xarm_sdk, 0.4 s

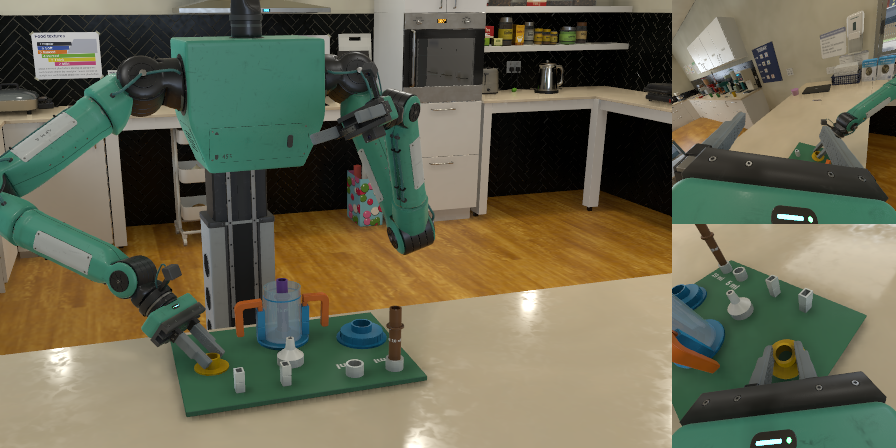R 572 -221 914, 59 55 -60, 68 -73 0, 30. L 488 58 1298, 52 -85 -7, -78 -45 -43, 110. Base. Camera 1792 -449 1515, -90 34 -28, 36 93 0
right.set_servo_cartesian([571.6, -221.2, 914.5, -179.6, -53.2, 42.5])
right.set_gripper_position(230)
left.set_servo_cartesian([488.5, 58.1, 1297.5, -99.6, -64.0, -139.6])
left.set_gripper_position(850)
base.move(0.0, 0.0, 0.0)

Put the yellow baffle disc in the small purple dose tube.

right.set_servo_cartesian([571.1, -220.7, 919.4, -179.4, -53.2, 42.4])
right.set_gripper_position(152)
left.set_servo_cartesian([488.5, 58.1, 1297.5, -99.4, -64.0, -139.8])
